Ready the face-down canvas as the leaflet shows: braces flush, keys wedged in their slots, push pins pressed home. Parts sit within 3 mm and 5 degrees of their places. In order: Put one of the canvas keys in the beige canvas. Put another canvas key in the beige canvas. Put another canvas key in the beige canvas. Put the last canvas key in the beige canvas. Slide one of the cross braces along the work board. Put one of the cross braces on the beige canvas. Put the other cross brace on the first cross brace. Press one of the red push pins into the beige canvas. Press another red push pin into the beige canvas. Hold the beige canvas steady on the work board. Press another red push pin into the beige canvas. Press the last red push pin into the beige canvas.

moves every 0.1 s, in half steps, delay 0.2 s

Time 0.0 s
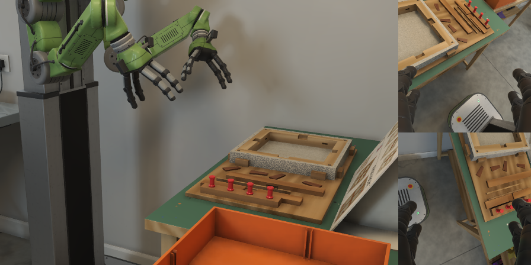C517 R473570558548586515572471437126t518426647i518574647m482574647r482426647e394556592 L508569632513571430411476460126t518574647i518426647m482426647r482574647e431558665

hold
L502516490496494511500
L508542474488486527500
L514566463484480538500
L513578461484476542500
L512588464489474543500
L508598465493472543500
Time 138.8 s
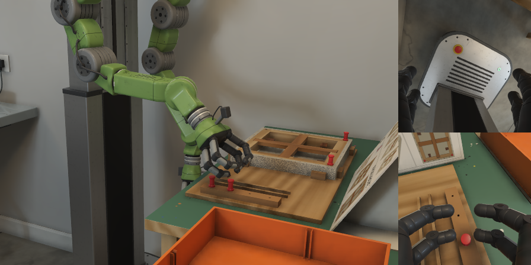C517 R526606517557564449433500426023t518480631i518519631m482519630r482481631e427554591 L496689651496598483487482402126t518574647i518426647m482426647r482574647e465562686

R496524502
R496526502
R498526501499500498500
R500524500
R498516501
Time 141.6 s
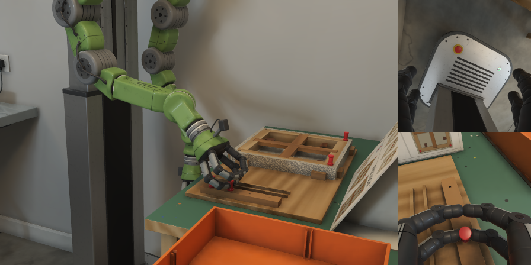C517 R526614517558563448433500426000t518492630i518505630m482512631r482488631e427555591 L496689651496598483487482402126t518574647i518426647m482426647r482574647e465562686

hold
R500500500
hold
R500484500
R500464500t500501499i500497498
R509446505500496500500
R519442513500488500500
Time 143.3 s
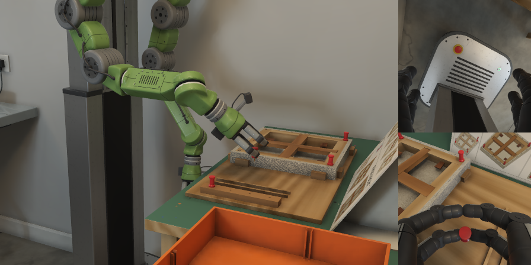C517 R543601556575564519525499403000t518492630i518505630m482512631r482488631e433554588 L496689651496598483487482402126t518574647i518426647m482426647r482574647e465562686

R451508597503442501500
R469516575503458501500
R486516544503476501500
hold
R499502503i500498498
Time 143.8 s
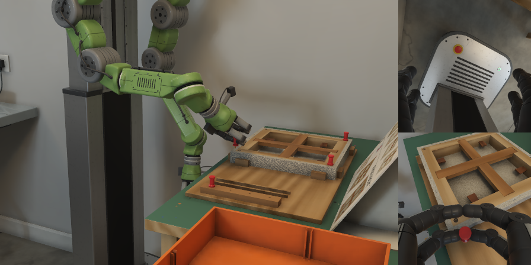C517 R531603582557564552568499427000t518492630i518505630m482512631r482488631e431554589 L496689651496598483487482402126t518574647i518426647m482426647r482574647e465562686

hold
Rt500501499i500498499
R505500506
R513502514
R515502517
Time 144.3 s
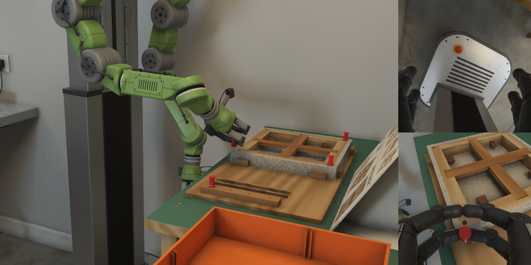C517 R532604583556563554569500428000t518492630i518505630m482512631r482488631e431554588 L496689651496598483487482402126t518574647i518426647m482426647r482574647e465562686

R515502517
R514502515
R512502512
R505504506
R502506504
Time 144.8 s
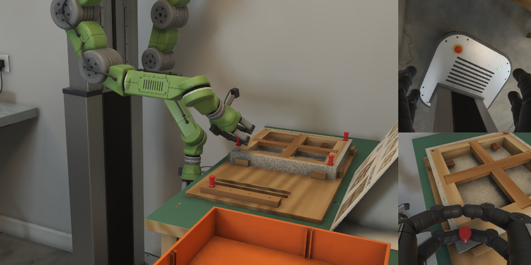C517 R535605587556564554569500428000t518492630i518505630m482512631r482488631e432554588 L496689651496598483487482402126t518574647i518426647m482426647r482574647e465562686

R500508500
R500508500
R498510501
R498510501
hold
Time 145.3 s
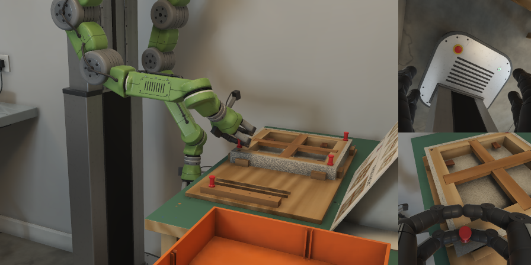C517 R536607588556563554569500428000t518492630i518505630m482512631r482488631e433555587 L496689651496598483487482402126t518574647i518426647m482426647r482574647e465562686

hold
R499512498
R499518498
R499520498i500497499
R497522499
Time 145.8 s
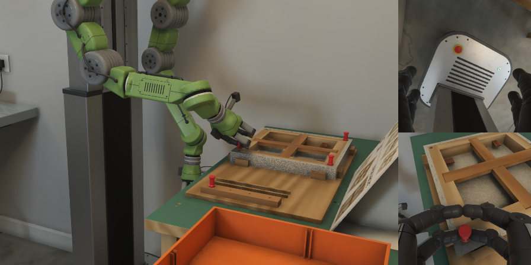C517 R536608588556563554569500428000t518492630i518505630m482512630r482488630e433555587 L496689651496598483487482402126t518574647i518426647m482426647r482574647e465562686

R497526499
R497530499
R497526499
hold
hold
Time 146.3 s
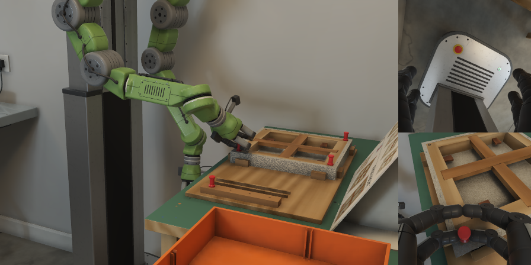C517 R536610587556563553569499428000t518491630i518504630m482511629r482487629e433556587 L496689651496598483487482403126t518574647i518426647m482426647r482574647e465562686

R498512501
R500502500500500500500
R502500499t500498500i500502499m500499500r500502500
R503498501t500492501i500510500m500504500r500497500
Rt500489502i500515500m500508500r500494500
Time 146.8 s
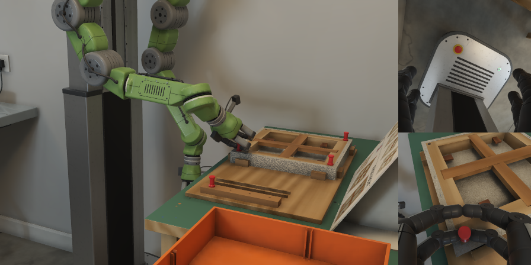C517 R536610587556564553569499428000t518491630i518504630m482512630r482487630e433556587 L496689651496598483487482402126t518574647i518426647m482426647r482574647e465562686

Rt500491501i500514501m500508501r500493501
Ri500508501m500505501
Rt500499499
Rr500499500
hold
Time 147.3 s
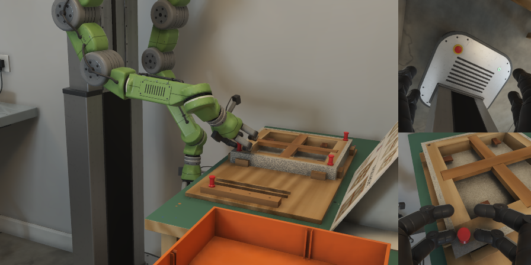C517 R536610588556564553569499428024t518480631i518520631m482519631r482480631e433555587 L496689651496598483487482402126t518574647i518426647m482426647r482574647e465562686

R499496498
R500472500r500501500
R500450496500504500500
R504454476497520504500
R507472450496542506500
R511486430495558509500
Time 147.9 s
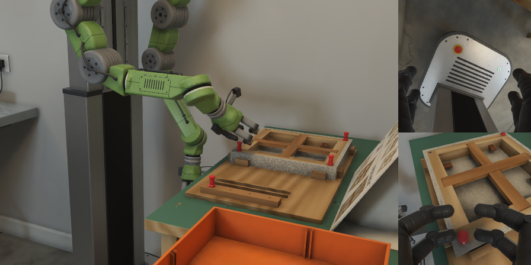C517 R537602585559564549564499424024t518480630i518520631m482519631r482481631e431554588 L496689651496598483487482402126t518574647i518426647m482426647r482574647e465562686

R511496417494566512500
R506500411494570512500
R498500408496572511500
R487502407497574512500
R479502406500574513500
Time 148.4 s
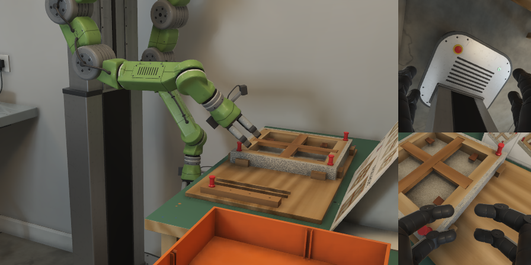C517 R539601563569572509512501401024t518480630i518520631m482520631r482481631e426551590 L496689651496598483487482402126t518574647i518426647m482426647r482574647e465562686

R469502406500572513500
R459502409502572513500
R447502412503574512500e507498497
R438502417505574511500e510500498
R434504421505570511500
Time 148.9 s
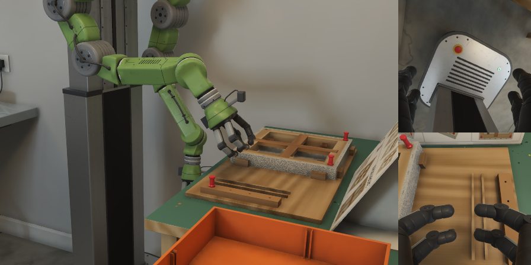C517 R529601538553580470449501414024t518480630i518520631m482520631r482481631e427549590 L496689651496598483487482402126t518574647i518426647m482426647r482574647e465562686

R435510429507564510500
R449524449506548508500
R467534469503530505500
R485526487500514504500
hold
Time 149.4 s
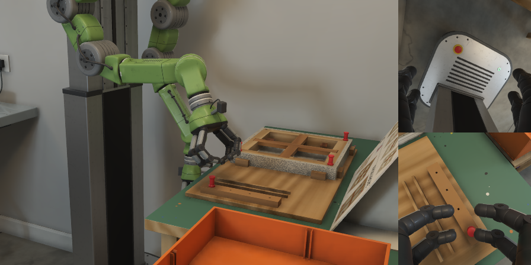C517 R515606522529585455415501447024t518480630i518520631m482520631r482481631e430549589 L496689651496598483487482402126t518574647i518426647m482426647r482574647e465562686

R500500500500502500500
hold
R500502500
R498508501
R496516502
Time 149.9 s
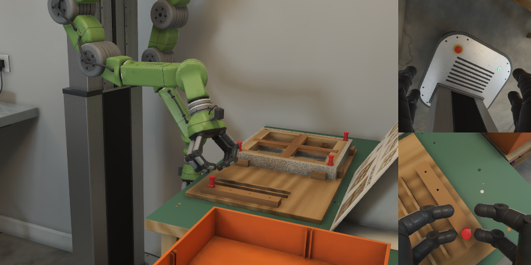C517 R514607521527585454414500449024t518480630i518520631m482520631r482481631e431550588 L496689651496598483487482402126t518574647i518426647m482426647r482574647e465562686

R496522502
R496526502
R497528499
R497526499
R500516500
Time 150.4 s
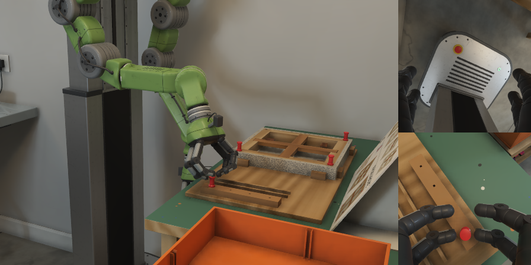C517 R513613521527585455414500449024t518480630i518520631m482520631r482481631e431550589 L496689651496598483487482402126t518574647i518426647m482426647r482574647e465562686

hold
hold
Rt500503500i500497500m500497500r500503500
Rt500505500i500495500m500495500r500505500
Ri500495500m500495500r500505500
Rt500503500i500495500m500495500r500505500
